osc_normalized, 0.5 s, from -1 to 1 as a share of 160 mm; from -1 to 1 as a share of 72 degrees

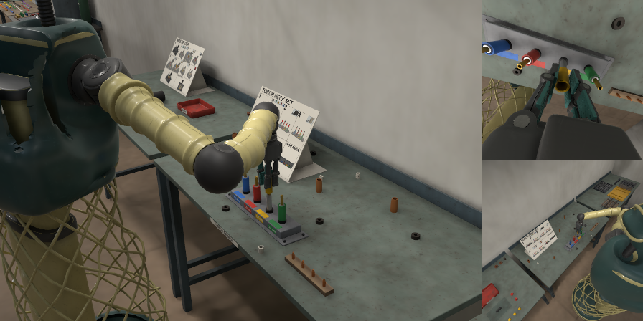R 395 -544 154, 0 0 -100, -40 -92 0, 22. Base. Camera -858 -1429 957, 71 56 -43, 60 -80 -5

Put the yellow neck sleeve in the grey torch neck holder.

[-0.002, -0.001, -0.079, 0.000, 0.000, 0.000, 0.77, 0.000, 0.000, 0.000]
